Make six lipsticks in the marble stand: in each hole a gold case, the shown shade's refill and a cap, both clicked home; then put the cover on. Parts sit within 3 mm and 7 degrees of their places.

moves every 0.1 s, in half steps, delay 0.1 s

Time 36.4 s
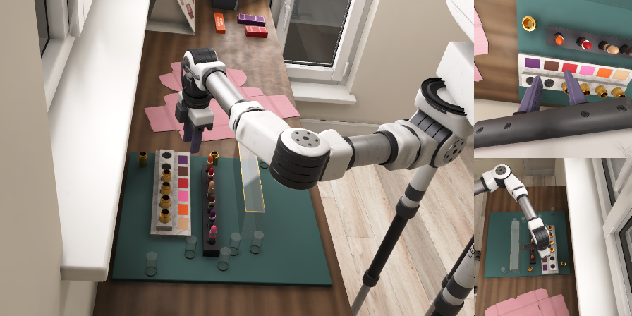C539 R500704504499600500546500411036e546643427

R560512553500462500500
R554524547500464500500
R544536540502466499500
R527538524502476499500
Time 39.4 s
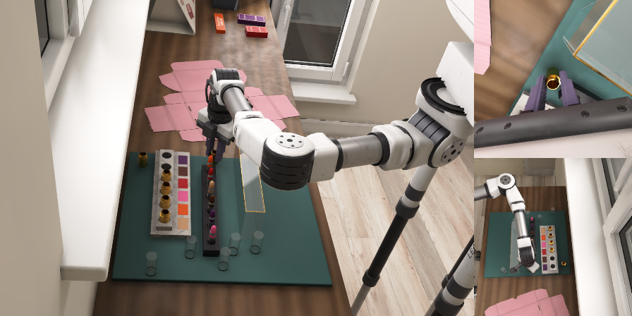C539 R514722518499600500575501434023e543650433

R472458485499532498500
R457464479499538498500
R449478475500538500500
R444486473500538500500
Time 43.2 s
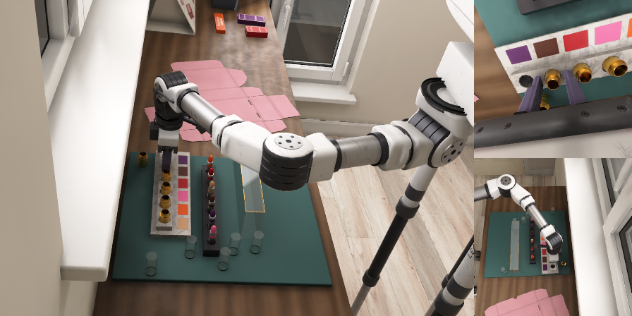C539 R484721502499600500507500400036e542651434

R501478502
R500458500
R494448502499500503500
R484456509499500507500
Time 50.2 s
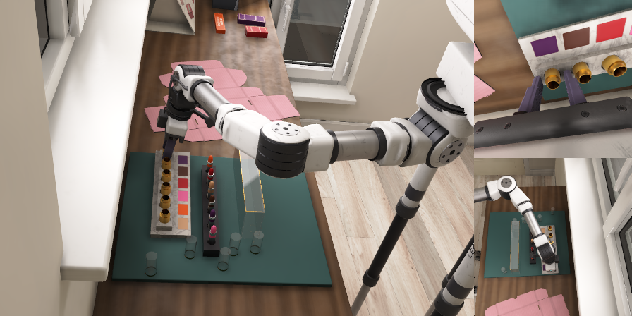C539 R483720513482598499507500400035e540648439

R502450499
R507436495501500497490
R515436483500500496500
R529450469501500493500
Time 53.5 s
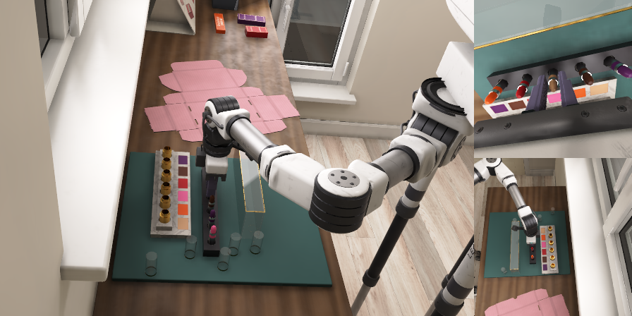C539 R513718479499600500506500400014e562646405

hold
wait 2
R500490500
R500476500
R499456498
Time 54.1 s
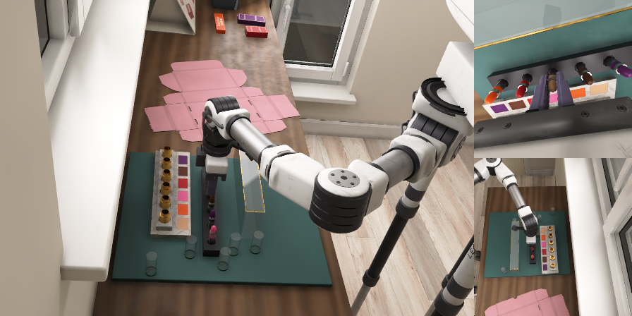C539 R513718479499600500506500400013e562645405

R497442497
R486440486
R470450473
R450464456
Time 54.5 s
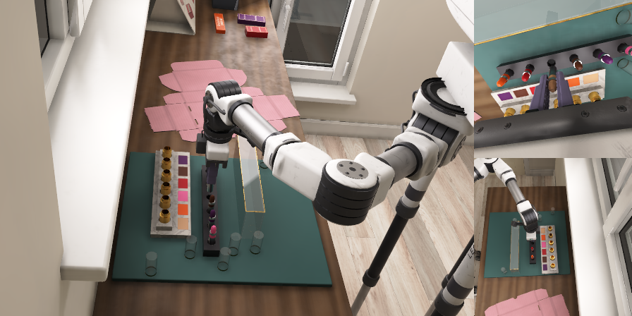C539 R511707478499600500506500400013e563640404

R436478444
R430492438
R430500438500498500500
R436506444
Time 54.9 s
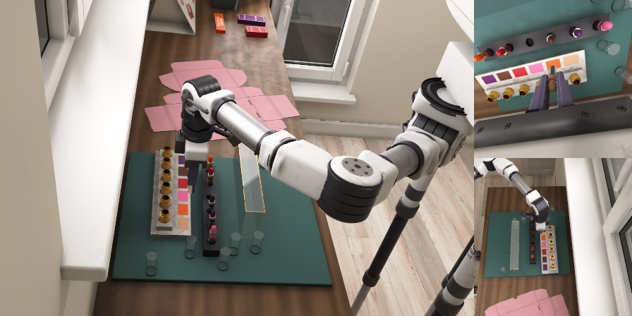C539 R499701467499600500506500400013e564638404

R448510452
R468514470
R486516486
R494512496
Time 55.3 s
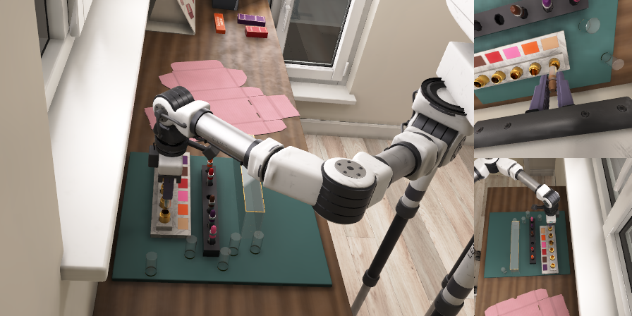C539 R488703457500600500507500400013e562641405

hold
hold
hold
R503504501
R503508501
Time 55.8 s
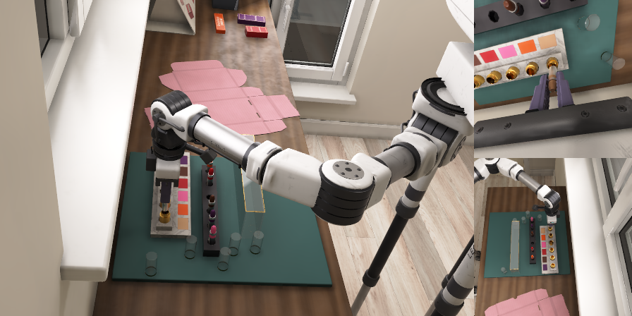C539 R487705456499600500507500400013e562641405

R503510501
R500512500
R500516500
R500520500
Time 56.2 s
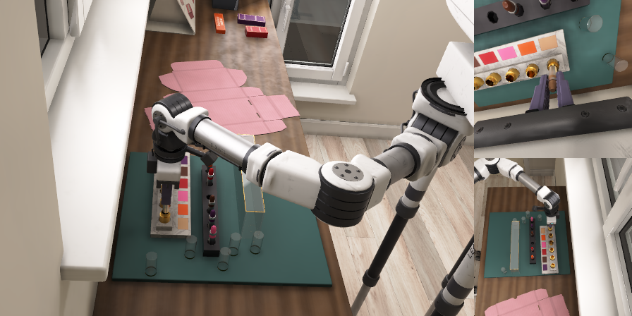C539 R487706456499600500507500400013e562642405

R500524500
R500528500
R500524500
R500518500
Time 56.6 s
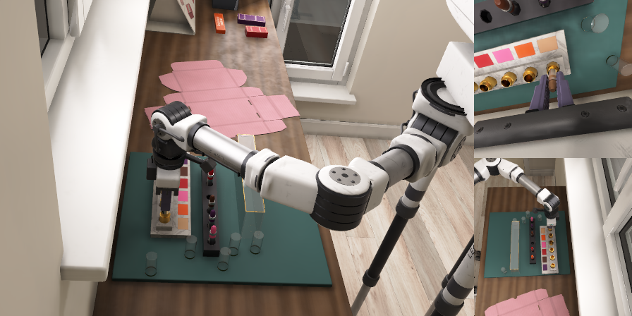C539 R487712456499600500507500400013e561645405

R500514500
R500516500
R499522498
R499528498
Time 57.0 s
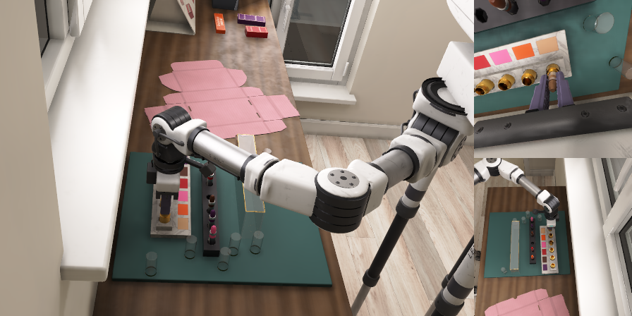C539 R487714457499600500507500400013e561646405

R500528500
hold
hold
R502512499
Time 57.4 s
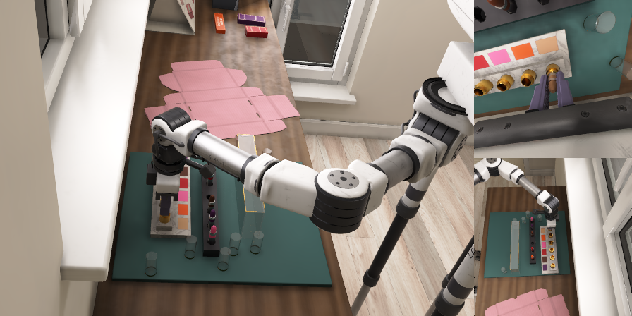C539 R487715456498600500507500400013e561647405

R502502499499500498513
R502500499
hold
hold
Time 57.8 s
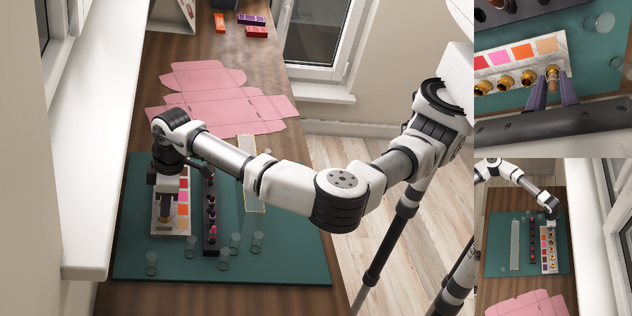C539 R487715456499600500507500400026e561646405

R500498500
R498488501
R498472501e502494499
R500448500
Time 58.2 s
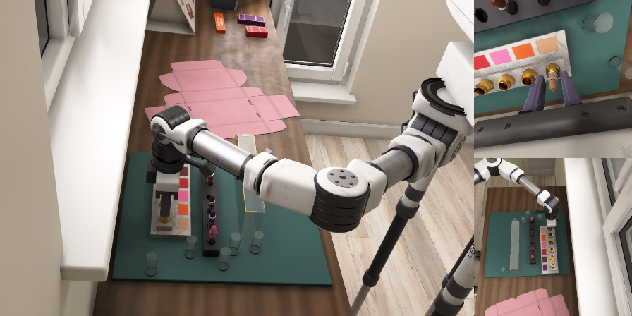C539 R487713456499600500507500400026e561646405

R503428503
R508426514
R516436530
R528460553
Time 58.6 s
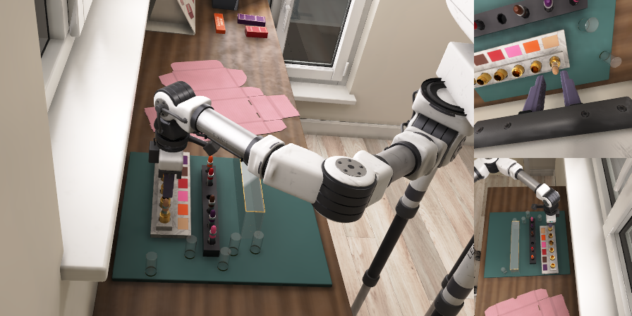C539 R488699458499600500507500400026e562640406

R538480573
R543494586
R545502592
R546508594502502499500
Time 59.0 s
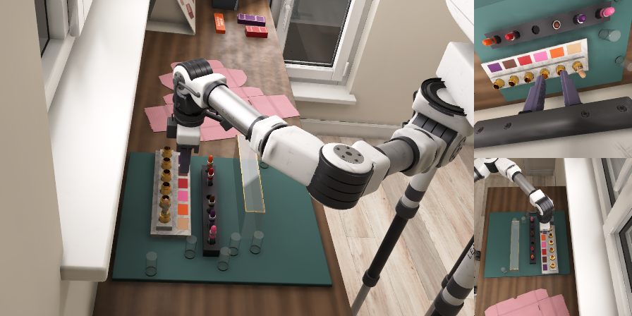C539 R497695475499600499507499400026e560636409

R545510592
R547516589
R544522583500500500500
R534530568
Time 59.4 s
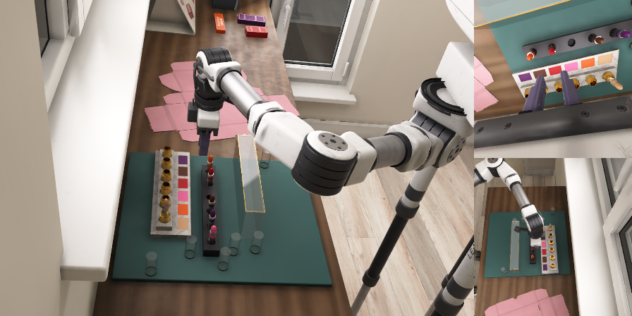C539 R507697494499600500506500400026e554635416

R525534550
R513534527
R506528510
R501516502
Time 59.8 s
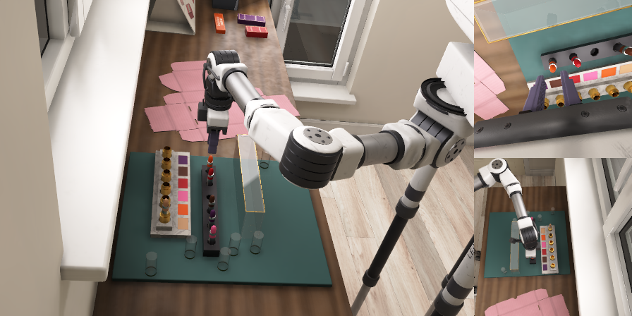C539 R511704503499600500506500400026e550638422

hold
R500500500
hold
R500502500
R500514500
R499528498
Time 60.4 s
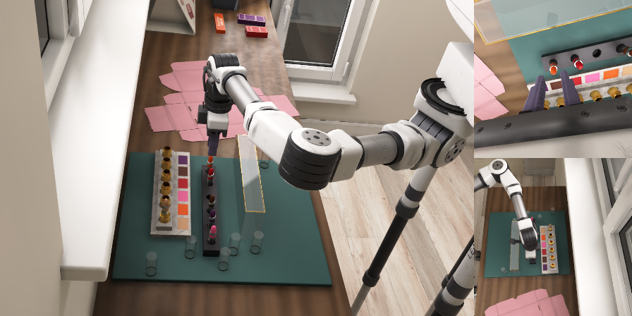C539 R511706503499600500506500400026e549639422

R501540497
R499544498
R500540500
R500532500
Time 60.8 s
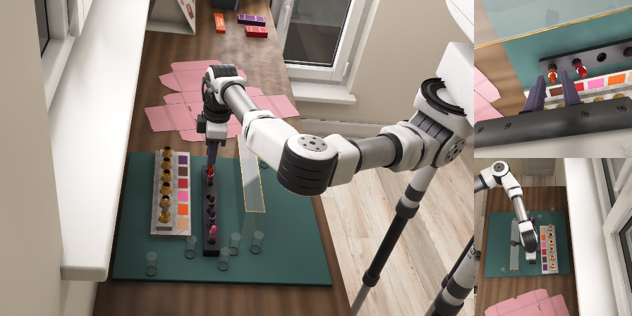C539 R512713503499600500506500400026e549643422

R500520500
R500510500
R500504500
hold
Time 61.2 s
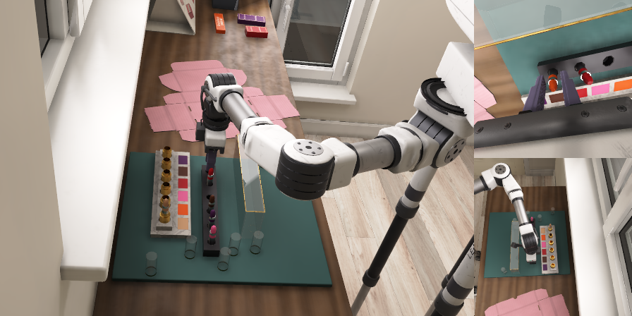C539 R512718503499600500506500400026e548645422

R500500500500500500474
hold
hold
hold
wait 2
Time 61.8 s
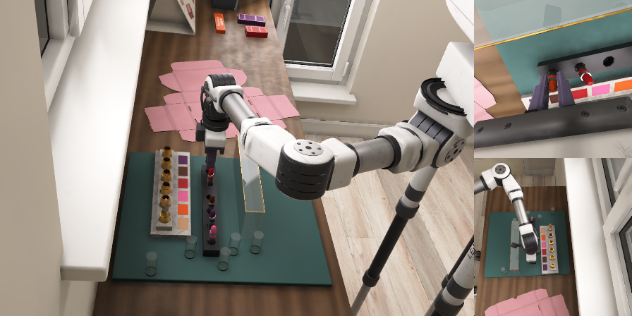C539 R512718503499600500506500400013e548645422

hold
hold
R500490500
R500476500
R500454500
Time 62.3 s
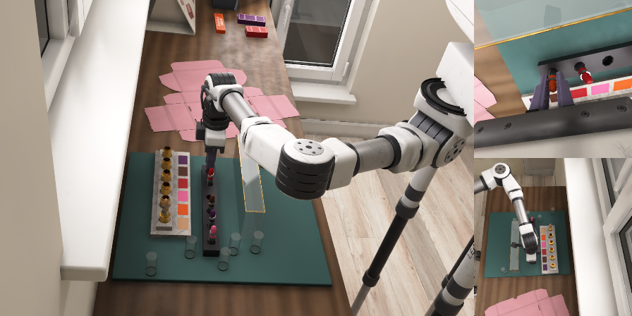C539 R512717503499600500506500400013e548645422

R499438496
R490436485
R480446471
R466466453
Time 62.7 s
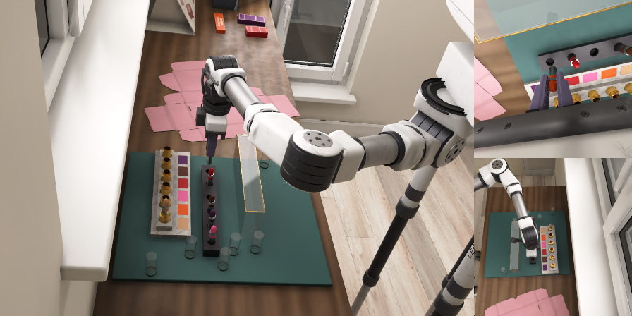C539 R510704501499600500506500400013e550639421

R455484436
R449494426
R445500423
R445502421500498500500
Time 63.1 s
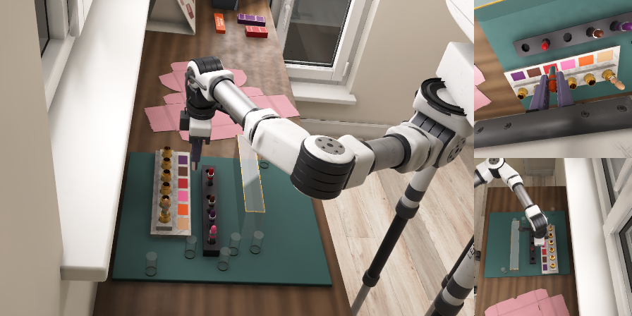C539 R500701487500600500506500400013e554638416

R445502423
R451506431
R460510443
R474514463
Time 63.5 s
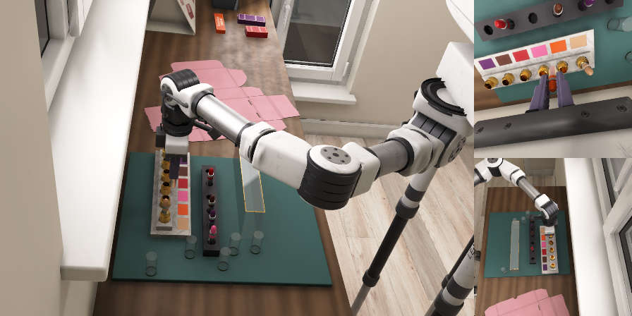C539 R490702473500600500507501400013e556639412

R487516484
R496512495
hold
hold
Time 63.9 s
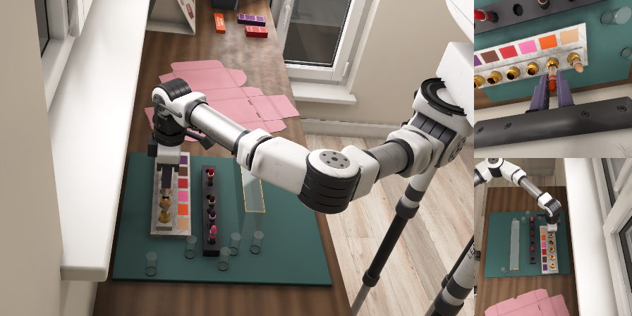C539 R486705468499600500507500400013e557641411

hold
R501504502
R501508502
R501510502
R500512500
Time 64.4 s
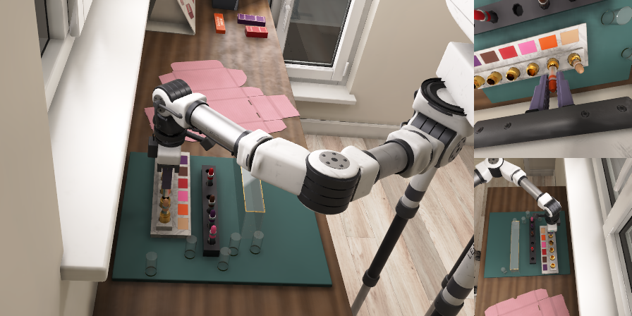C539 R486706468499600500507500400013e557642411

R500516500
R500520500
R500524500
R500528500
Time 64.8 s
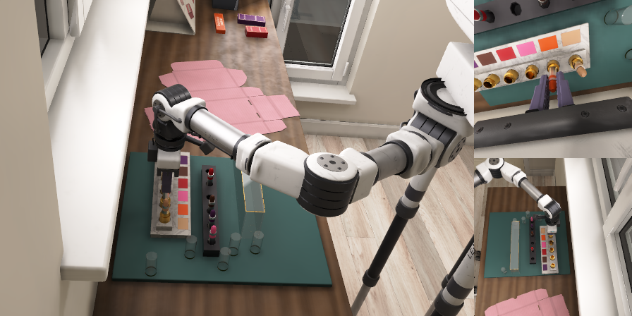C539 R487709468500600500507500400013e556643411

R500524500
R500518500
R500514500
R500516500
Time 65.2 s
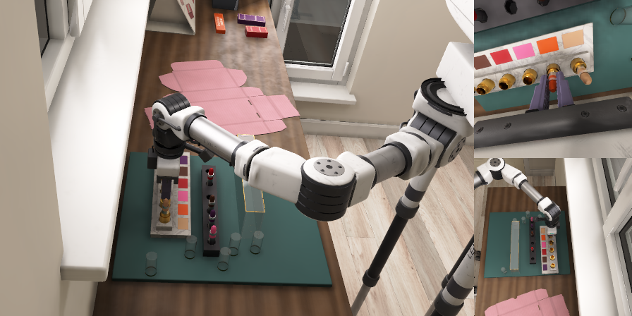C539 R487714468499600500507500400013e556646411

R500524500
R500528500
R500530500
hold
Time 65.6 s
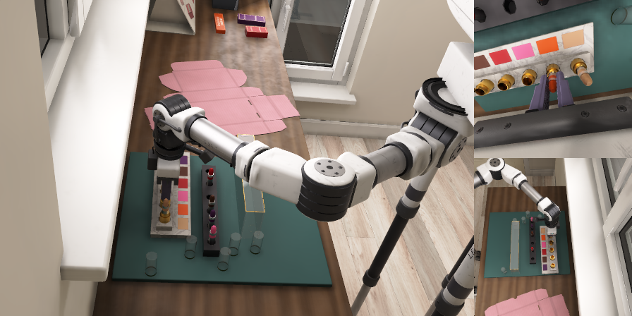C539 R487714468499600500507500400013e556646411

hold
hold
R500512500
R500502500499500498513
R500500500
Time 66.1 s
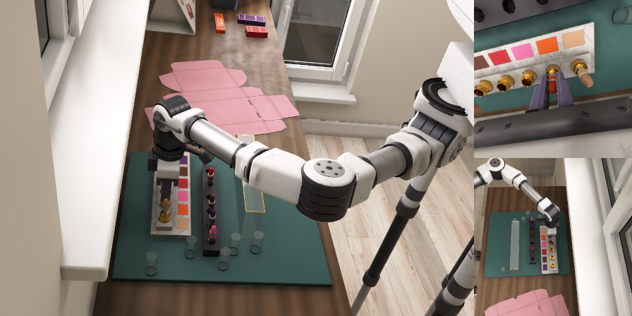C539 R486715468499600500507500400013e556646411

hold
hold
R500498500
R500486500
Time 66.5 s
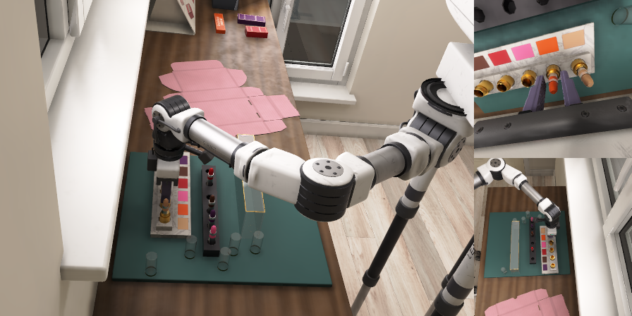C539 R487715468499600500507500400026e556646411

R500470500
R502446499
R506430498
R516432487
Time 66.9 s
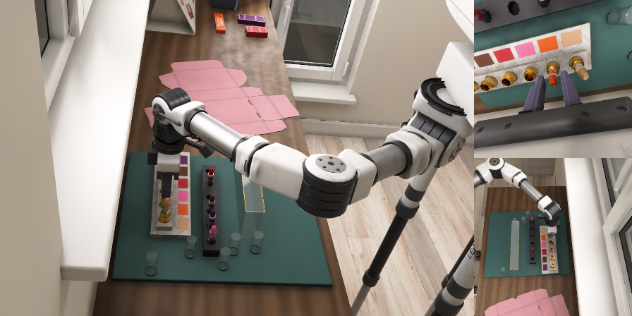C539 R487709468499600500507500400026e556643411

R532450472
R552474453
R570492439
R580504431500502500500
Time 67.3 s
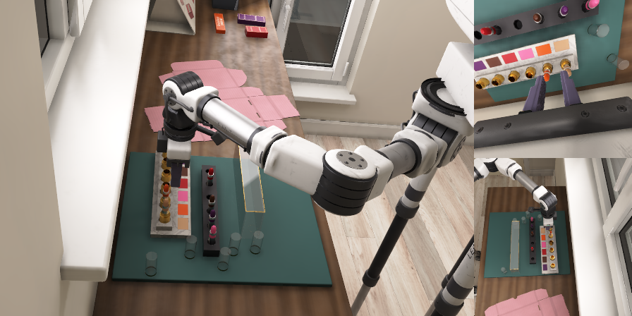C539 R493698462499600500507500400026e563637405

R580512431
R570522437
R557530449
R535532469
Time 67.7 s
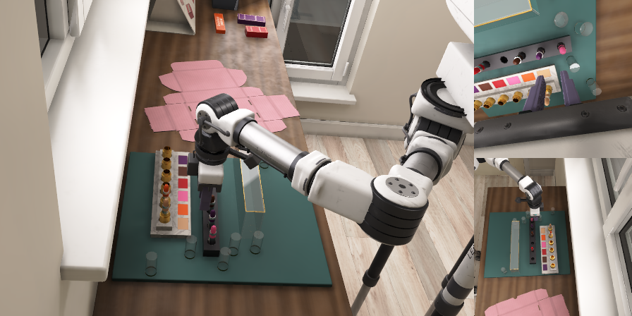C539 R510700448498600500506500400026e581637391

R516528487
R503518497
R500506500
hold
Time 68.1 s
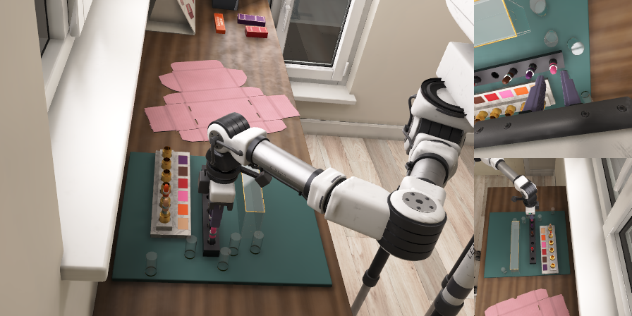C539 R515705444499600500506500400026e586639388

hold
R500514500
R502530499
R502542499
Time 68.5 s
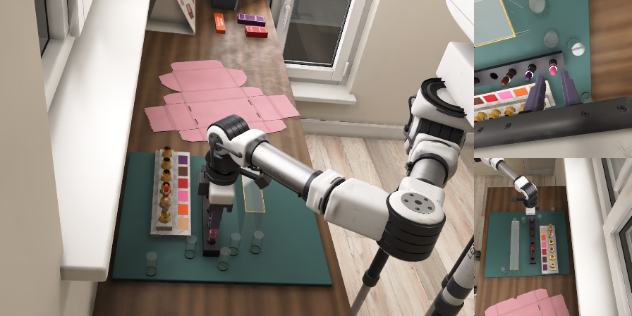C539 R515707444499600500506500400026e586640388

R501544497
R500540500
R500532500
R500520500
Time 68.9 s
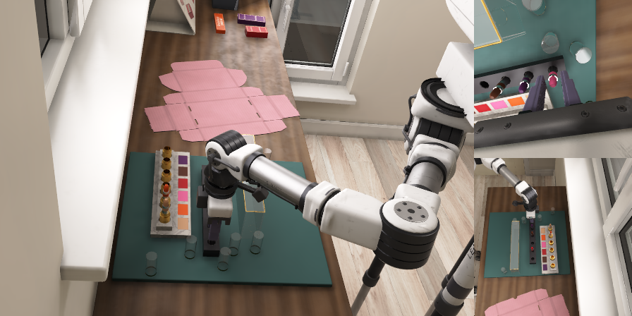C539 R515716444499600500506500400026e585644388

R500510500
R500504500
Re498508501
R500500500500500500474
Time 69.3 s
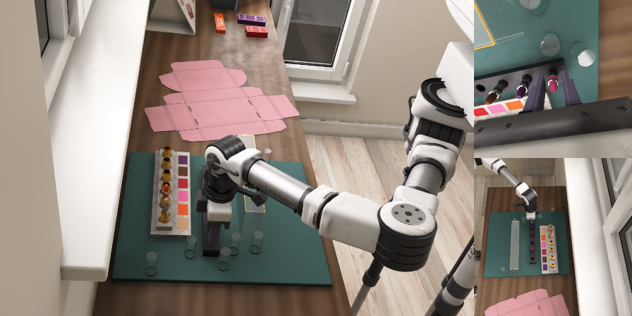C539 R515718444499600500506500400026e585646388

hold
hold
hold
hold
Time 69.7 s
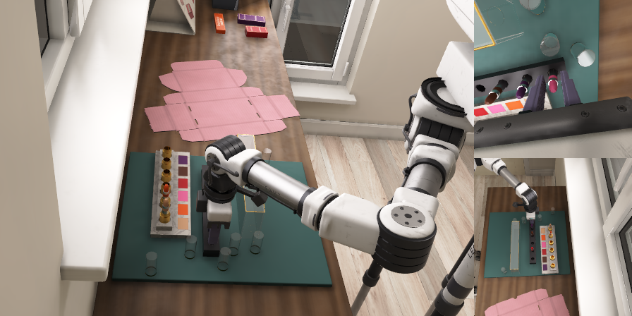C539 R515718444499600500506500400020e585647388

hold
hold
hold
R500488500
R500476500
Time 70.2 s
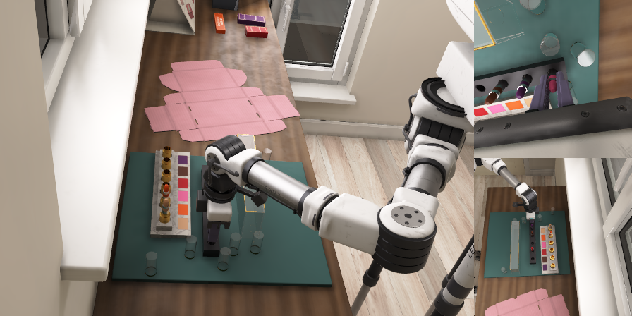C539 R515718444499600500506500400013e585647388

R498458501
R496444506
R484446519
R473456535
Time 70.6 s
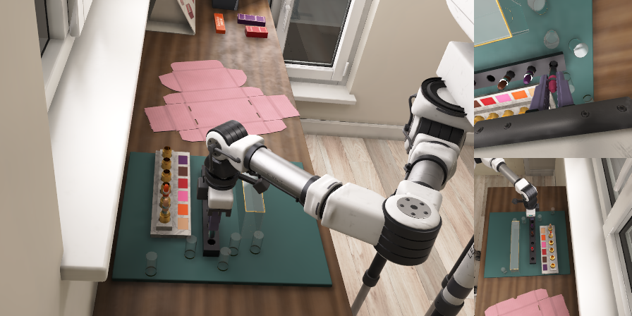C539 R514708444499600500506500400013e585642388

R457468554
R445478567
R439486574
R438492577
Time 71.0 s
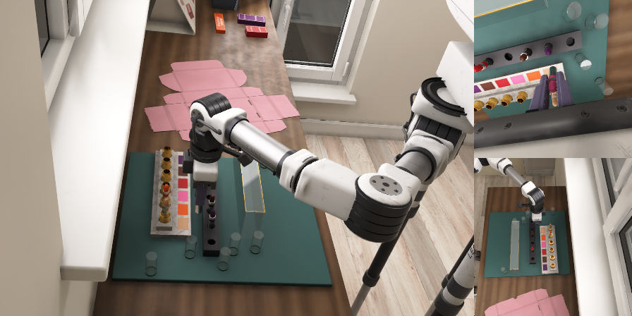C539 R504702457500600500506500400013e574639395

R438498577501498502500
R439500574
R445504567
R456510557
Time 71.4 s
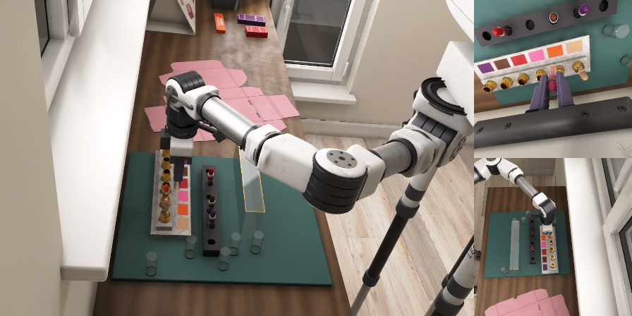C539 R491701473499600500507500400013e558639409

R473516535
R486516514
R495510504
hold
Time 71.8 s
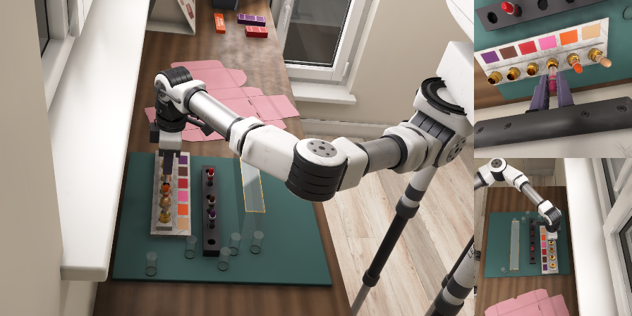C539 R486705479499600500507500400013e552641417

hold
hold
R502504499
R502510499
R500512500
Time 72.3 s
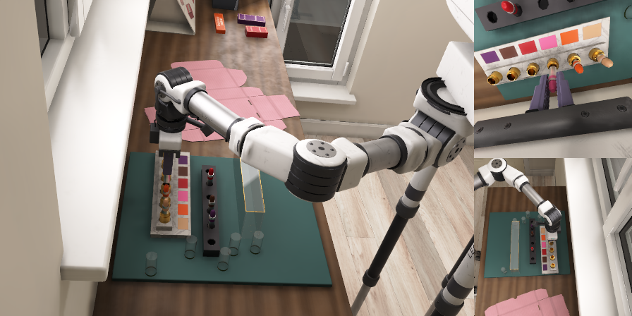C539 R486705479499600500507500400013e552641417

R500512500
R500516500
R500520500
R500524500
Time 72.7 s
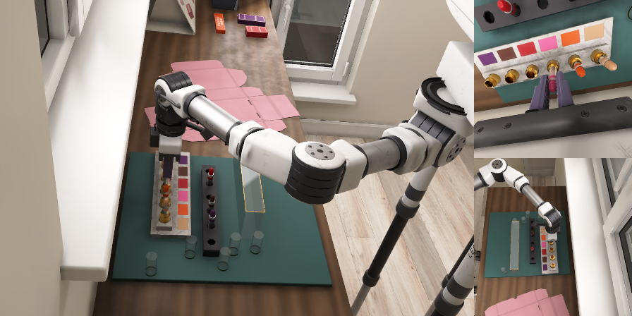C539 R486708479499600500507500400013e552643417

R500526500
R500524500
R500518500
R500516500
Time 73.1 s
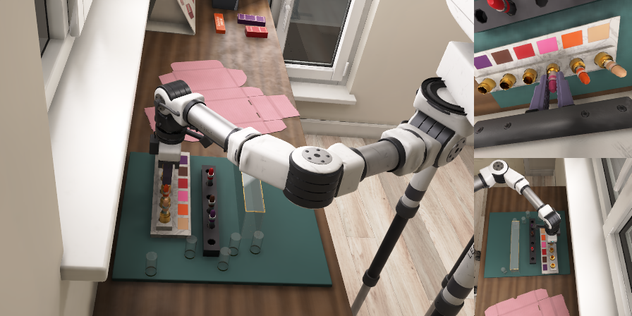C539 R486713479499600500507500400013e551645417

R500516500
R500524500
R500528500
R502528499
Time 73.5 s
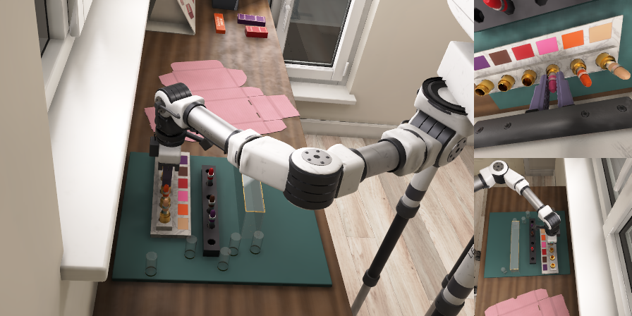C539 R486714479498600500507500400013e551646417

hold
hold
R500524500
hold
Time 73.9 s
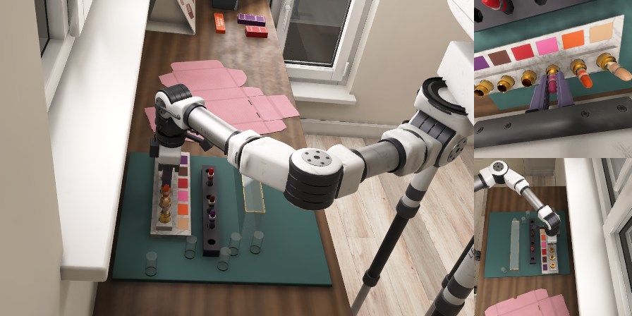C539 R486715479498600500507500400013e551646417

R502522499
R502512499
R502502499499500498513
R502500499
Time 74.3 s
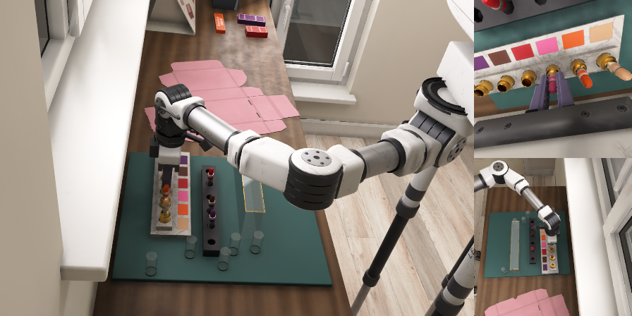C539 R486715479498600500507500400013e551646417

hold
hold
hold
hold
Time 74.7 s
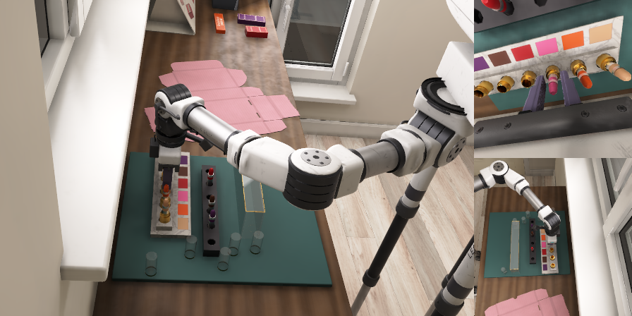C539 R486715479499600500507500400026e551646417

R500498500
R500488500
R500472500
R500448500
R501432502
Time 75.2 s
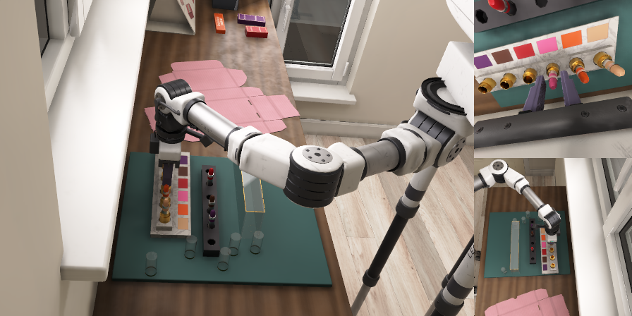C539 R486711479499600500507500400026e552645417

R506432504
R516446509
R542464518
R568482529
